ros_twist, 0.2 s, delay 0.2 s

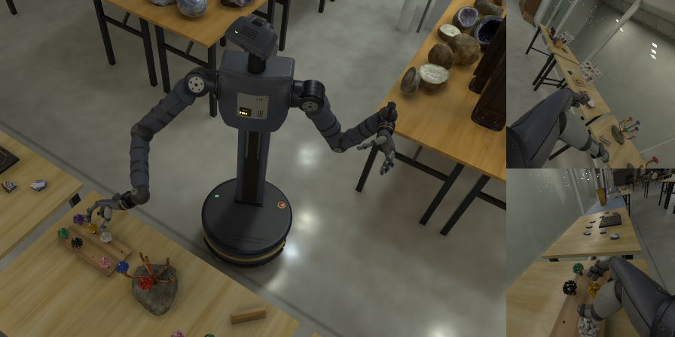R 587 -542 110, 68 -39 -63, -49 -87 0, 55, tips 15 12 125, 24 81 126, 6 81 126, -10 40 66, -21 39 60. L 320 466 405, 69 -70 -18, -70 -71 4, 96, tips 15 12 123, 21 -106 124, 4 -106 125, -13 -107 122, -28 -104 102. Base. Camera 1415 115 1618, -62 -4 -78, -13 99 5

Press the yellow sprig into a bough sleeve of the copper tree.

right_twist: {linear: {x: -0.023, y: -0.043, z: -0.101}, angular: {x: 0.00, y: 0.00, z: 0.00}}
right_gripper: {position: 0.050}
right_thumb: {thumb_x: 0.000, thumb_y: 0.020, thumb_z: 0.000}
right_index: {index_x: 0.000, index_y: -0.021, index_z: 0.000}
right_middle: {middle_x: 0.000, middle_y: -0.015, middle_z: 0.000}
right_ring: {ring_x: 0.000, ring_y: 0.000, ring_z: 0.000}
right_little: {little_x: 0.000, little_y: 0.000, little_z: 0.000}
left_twist: {linear: {x: 0.000, y: 0.000, z: 0.000}, angular: {x: 0.00, y: 0.00, z: 0.00}}
left_gripper: {position: 0.096}
left_thumb: {thumb_x: 0.000, thumb_y: 0.000, thumb_z: 0.000}
left_index: {index_x: 0.000, index_y: 0.000, index_z: 0.000}
left_middle: {middle_x: 0.000, middle_y: 0.000, middle_z: 0.000}
left_ring: {ring_x: 0.000, ring_y: 0.000, ring_z: 0.000}
left_little: {little_x: 0.000, little_y: 0.000, little_z: 0.000}
cmd_vel: {linear: {x: 0.000, y: 0.000}, angular: {z: 0.00}}
